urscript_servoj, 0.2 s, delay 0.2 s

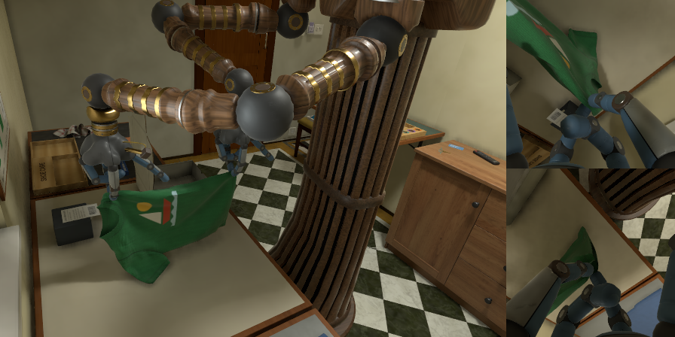R joints 14 89 -112 127 76 -73 17, 400 64 1046, 0 0 -100, -14 99 0, 1, tips 0 -7 177, 146 0 157, -1 13 179, 26 0 113. L joints 29 76 -92 82 76 -86 -29, 766 117 1044, 0 0 -100, -14 99 0, 0, tips 0 8 177, 146 0 157, 0 -11 178, 26 0 113. Torso joints 503. Base. Camera 759 968 1568, -38 -80 -47, -92 38 9
servoj([0.2367, 1.5590, -1.9509, 2.2098, 1.3225, -1.2799, 0.3038]) # right
rq_move(254) # right
set_thumb([0.000, -0.007, 0.177]) # right
set_index([0.146, 0.000, 0.157]) # right
set_middle([-0.001, 0.013, 0.179]) # right
set_ring([0.026, 0.000, 0.113]) # right
servoj([0.5148, 1.3237, -1.6083, 1.4238, 1.3208, -1.4963, -0.5123]) # left
rq_move(255) # left
set_thumb([0.000, 0.008, 0.177]) # left
set_index([0.146, 0.000, 0.157]) # left
set_middle([0.000, -0.011, 0.178]) # left
set_ring([0.026, 0.000, 0.113]) # left
set_torso([0.503])
set_base([0.000, 0.000, 0.0000])

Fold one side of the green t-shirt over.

servoj([0.2708, 1.6183, -1.8968, 2.2693, 1.3927, -1.2980, 0.3066]) # right
rq_move(255) # right
set_thumb([0.000, -0.001, 0.173]) # right
set_index([0.145, 0.000, 0.158]) # right
set_middle([0.000, 0.003, 0.174]) # right
set_ring([0.025, 0.000, 0.113]) # right
servoj([0.4978, 1.3746, -1.5869, 1.4482, 1.3699, -1.5308, -0.4796]) # left
set_thumb([0.000, 0.002, 0.173]) # left
set_index([0.145, 0.000, 0.157]) # left
set_middle([0.000, -0.003, 0.174]) # left
set_ring([0.025, 0.000, 0.113]) # left
set_base([0.000, 0.000, 0.0002])
